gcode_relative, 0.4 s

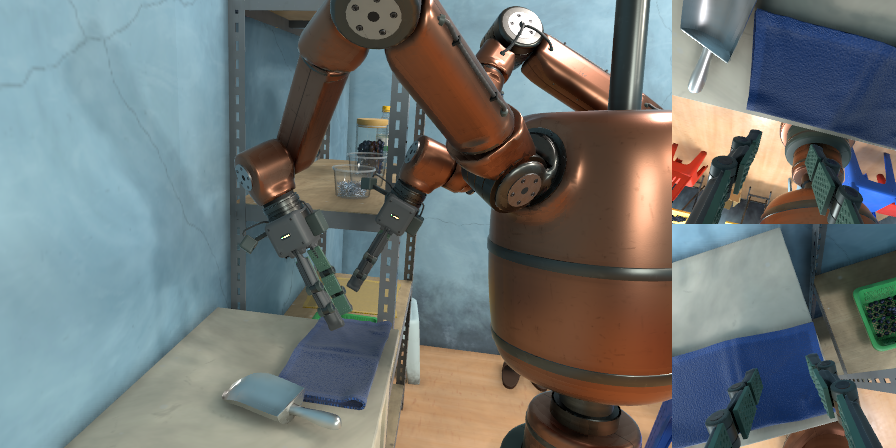R 314 336 937, 32 31 -90, 69 -73 -1, 54. L 191 473 937, -37 -35 -86, 69 -72 -1, 54. Camera -505 946 1296, 81 -54 -24, -55 -84 4

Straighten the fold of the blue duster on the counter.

M2
